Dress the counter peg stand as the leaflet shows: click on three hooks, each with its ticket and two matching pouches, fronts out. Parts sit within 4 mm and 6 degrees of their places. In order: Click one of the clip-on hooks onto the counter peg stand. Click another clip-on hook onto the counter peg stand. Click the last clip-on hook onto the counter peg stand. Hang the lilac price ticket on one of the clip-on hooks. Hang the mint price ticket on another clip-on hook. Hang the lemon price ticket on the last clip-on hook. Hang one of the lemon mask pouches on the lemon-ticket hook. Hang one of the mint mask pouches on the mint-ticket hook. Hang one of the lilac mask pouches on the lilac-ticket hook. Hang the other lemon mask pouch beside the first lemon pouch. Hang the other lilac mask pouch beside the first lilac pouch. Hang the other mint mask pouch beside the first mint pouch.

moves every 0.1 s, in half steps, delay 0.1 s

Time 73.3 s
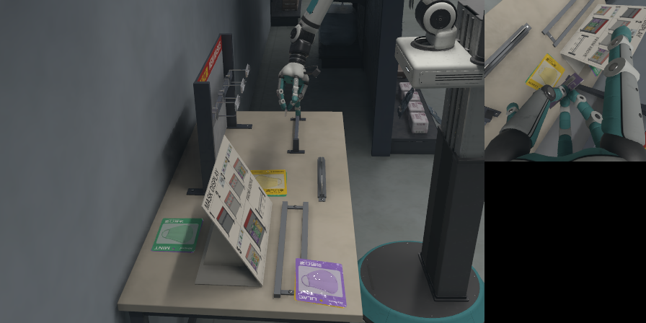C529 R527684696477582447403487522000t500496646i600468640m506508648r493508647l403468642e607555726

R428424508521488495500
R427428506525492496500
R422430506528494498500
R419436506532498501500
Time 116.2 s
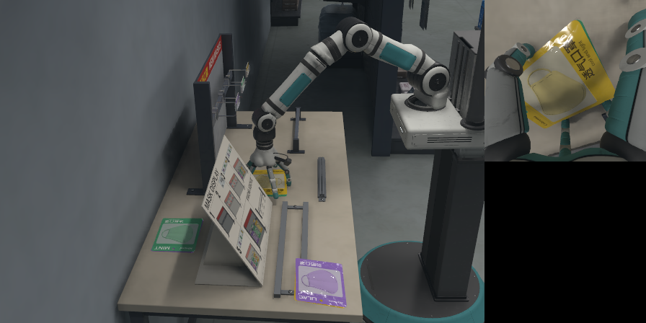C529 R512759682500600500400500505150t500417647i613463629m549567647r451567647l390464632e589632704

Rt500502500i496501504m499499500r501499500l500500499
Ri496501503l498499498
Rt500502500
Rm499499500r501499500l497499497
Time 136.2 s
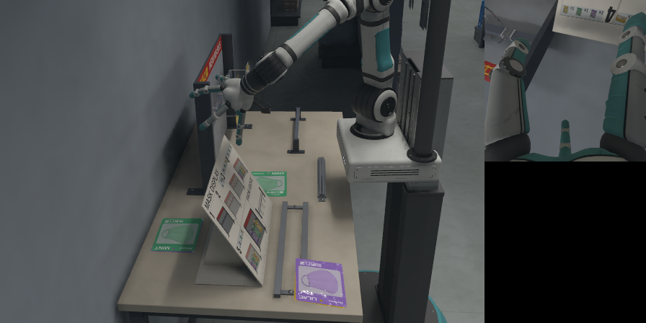C529 R476668639436565540428467439158t500410646i611464631m553573647r447572647l388463629e595591668

R494480495497504498500
R480460490492506494500
R461452479485512490500
R443458469483516486500
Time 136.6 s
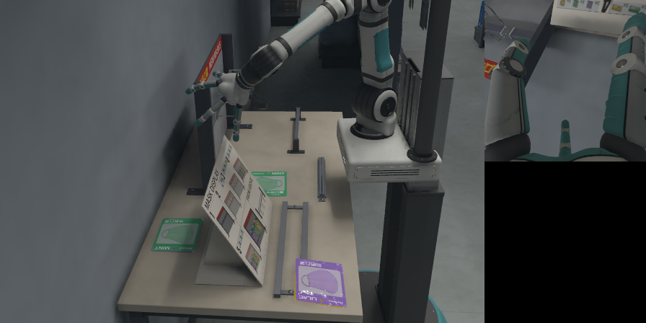C529 R471661636441570539424466445158t500410646i611464631m553573647r447572647l388463629e591592665

R432484461480518483500
R429514461478518482500
R437540467478520482500
R448554473477520484500
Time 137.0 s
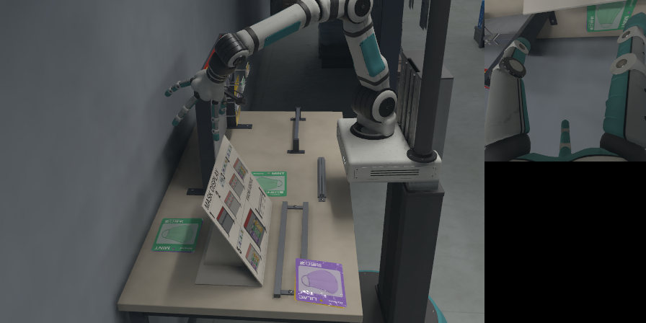C529 R456665626459585534411472464158t500410646i611464631m553573647r447572647l388463629e572598656

R459560478476520483500
R466562483476520483500
R469566485476520483500
R472570487477520484500
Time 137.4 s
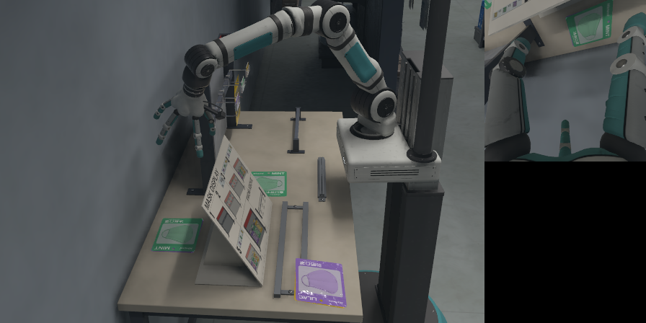C529 R449678622474593525404479480158t500410646i611464631m553573647r447572647l388463629e556607651

R475574490477520484500
R477580491477520481500
R477586491477518481500
R479590492477518484500
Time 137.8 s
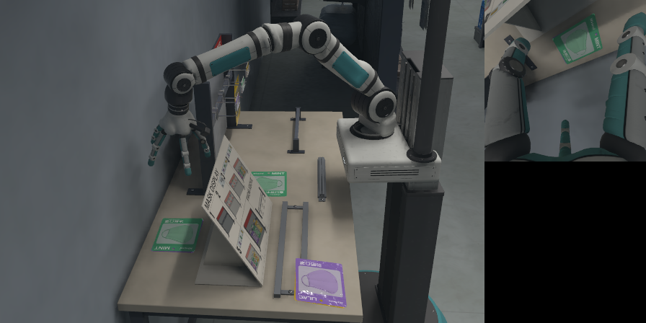C529 R443699618492599510400492500158t500410646i611464631m553573647r447572647l388463629e543618649

R481594492481516486500
R483598493484514488500
R486600495490508493500
R489600495
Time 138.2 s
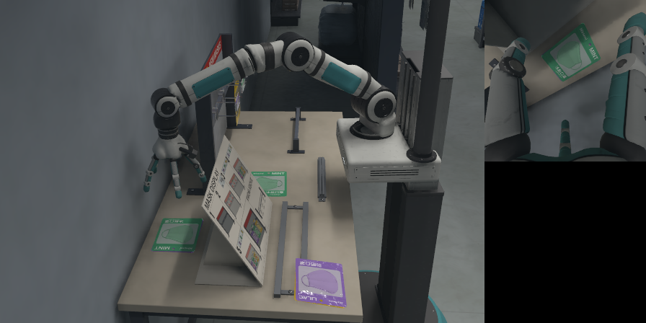C529 R440718616501600501400501509158t500410646i611464631m553573647r447572647l387463629e533629649

R492598494497500500500
R495596497
R497584500499500502500
R500570500
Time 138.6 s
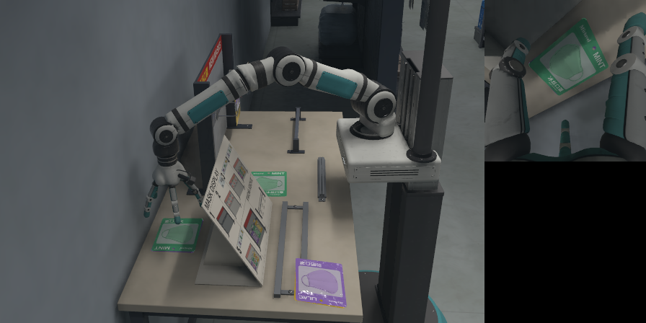C529 R438739615501600500400501509158t500410646i611464631m553573647r447572647l388463629e527639647

R502554501
R502540501
R502520501
R503504502
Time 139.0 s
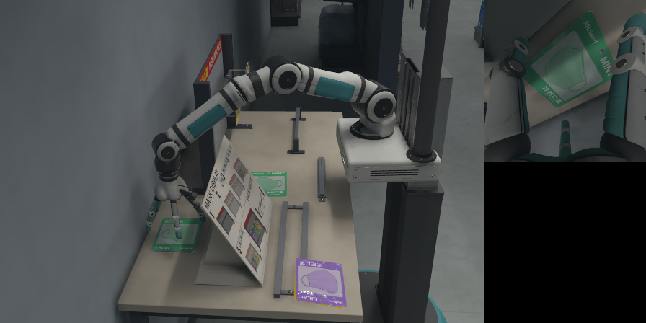C529 R437748615500600500400500509158t500410646i611464631m553573647r447572647l387463629e526644646

hold
hold
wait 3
R500514503
R500530503
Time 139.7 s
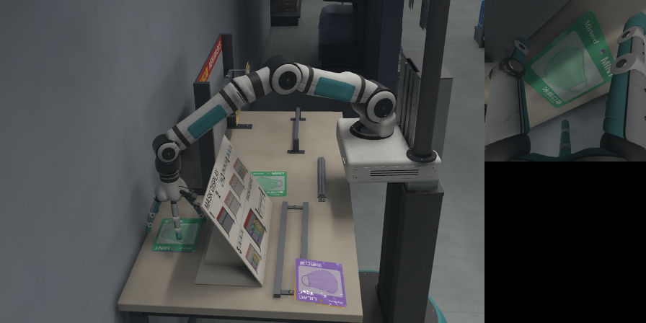C529 R438748615500600500400500509158t500410646i611464631m553573647r447572647l387463629e525644646

R500536503
R500530503
R503524502
R503520502
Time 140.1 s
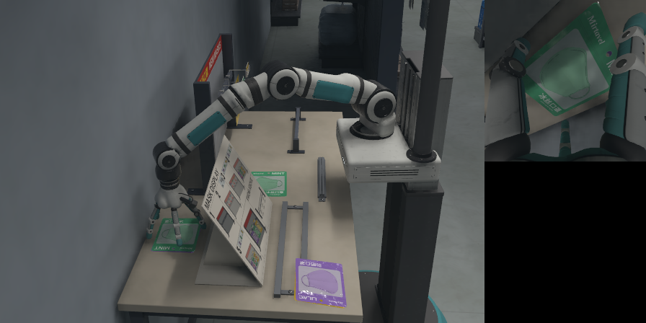C529 R437756615501600500400501509158t500410646i611464631m553573647r447572647l387463629e524648646

R502514501
R502508501
hold
hold
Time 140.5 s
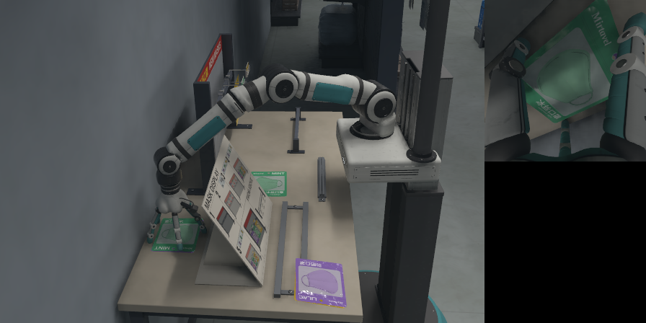C529 R437759615500600500400500509158t500410646i611464631m553573647r447572647l387463629e523650645

R503498502m500500499
hold
Rt500502500i502499498m499499500r501499500
Rt500506500m497496500r503496500
Rt500509500m495493500r505493500
Rt500510500m494492500r506492500
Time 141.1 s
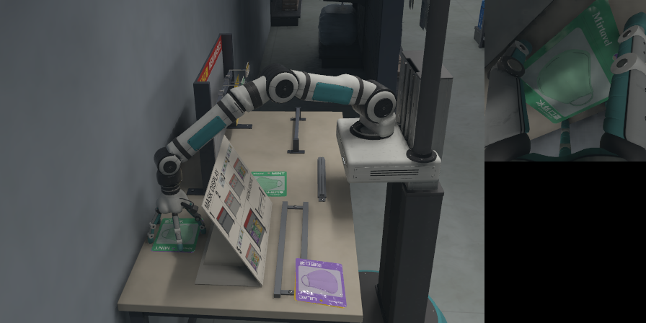C529 R437759615500600500400500509150t500417647i611464631m548567647r451567647l387463629e523649645

Rt500501500m500499500r500499500l501500501
Rt500499501i500500499m501501501l503501502
Ri499500500l504501503
Rt500502500m499498500r501498500l503501503
Rt500502500
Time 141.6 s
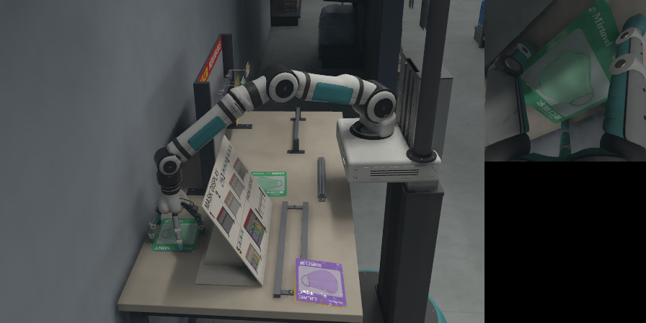C529 R437759615500600500400500509151t500417647i608465634m549568647r451568647l391464632e523649645

Ri503499497m499498500l502501502
Rt500502500
Rt500503501i504499497m499498501r501499501
R502490501i503499497l501500501
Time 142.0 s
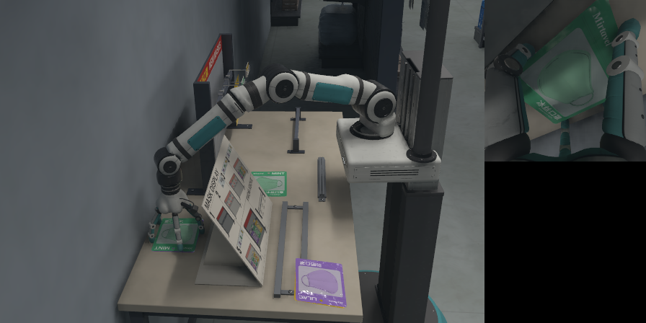C529 R437759615500600500400500509148t500418647i606465635m548567647r451567647l393465634e523649646

R502480501m498497501r502498501l502500501
R502458501i502500499
R503440502t500502500l502501501
R503426502
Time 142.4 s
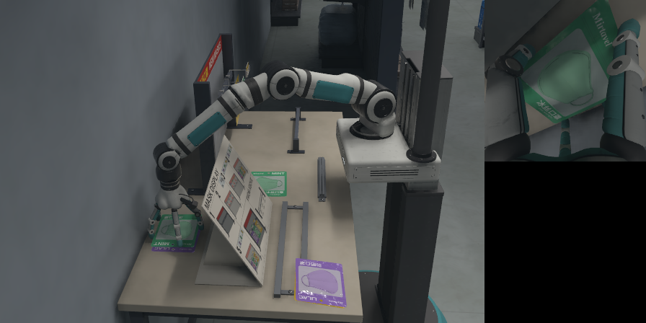C529 R437749615500600500400500509146t500419647i608465634m548566647r452566647l395466636e525645646

R503428502
R502452501i499500501r500498500
hold
hold
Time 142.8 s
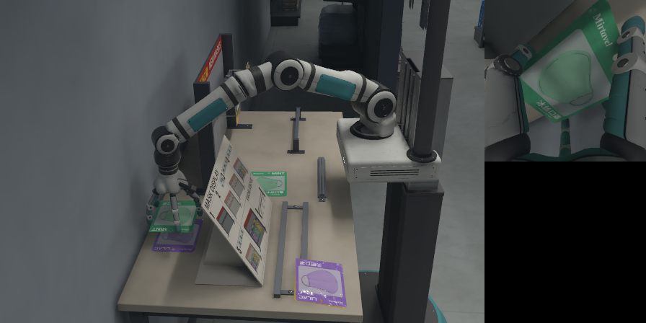C529 R438742615500600500400500509146t500419647i608465634m547565647r452565647l396466636e527640647

Rt500503500i500500499
hold
hold
R503474502500500503500
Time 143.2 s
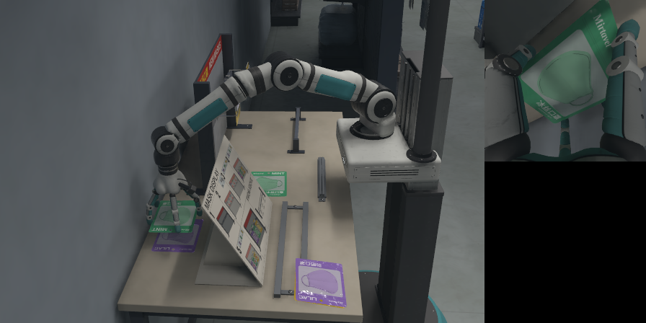C529 R437742615500600500400500509145t500420647i604466637m547565647r452565647l396466636e527640647

R503448502499500504500
R503424502498500506500
R503410502497500508500
R503398502496500512500
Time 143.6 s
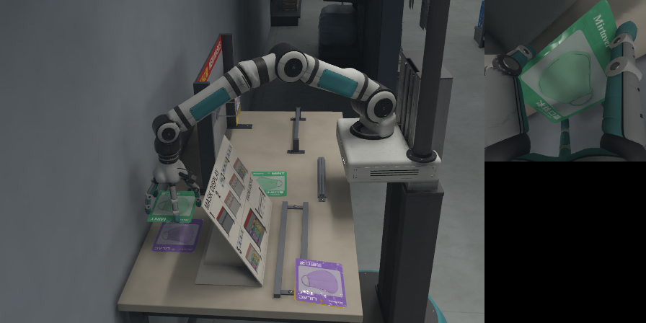C529 R437725615495600498401495509145t500420647i604467637m547565647r452565647l396466636e532631648

R503392502496500512500
R503390502495500514500
R503390502495500514500
R503390502495500514500t500502501m499498500r501499500
